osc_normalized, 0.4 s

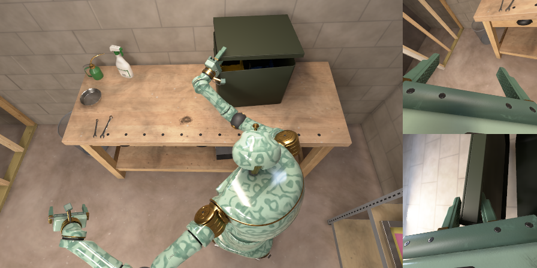R 589 -369 451, 11 -93 34, 3 -34 -94, 32. L 516 642 320, 84 0 -54, -38 -71 -59, 110. Camera -69 326 1327, 39 -29 -87, -68 -73 -6

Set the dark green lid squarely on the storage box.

[-0.014, 0.030, -0.217, 0.007, -0.007, 0.005, 0.59, 0.000, 0.000, 0.000, 0.000, 0.000, 0.000, -1.00]
